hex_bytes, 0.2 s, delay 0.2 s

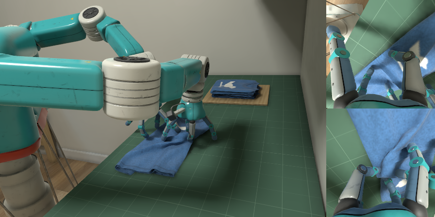R 36 368 669, -13 99 7, -3 -8 100, 2, tips 0 -7 119, 75 0 121, 0 8 119, -76 0 121. L -78 361 733, 1 100 1, 49 -2 87, 50, tips 0 32 123, 95 0 110, 0 -32 123, -96 0 109. Base. Camera 393, -4 37 93, 99 11 0

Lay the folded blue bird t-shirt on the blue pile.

800800800800800800FFF8008008008008008008008008008008008007FA8048217F08198029A0800800800800800800800800800800800800800800800
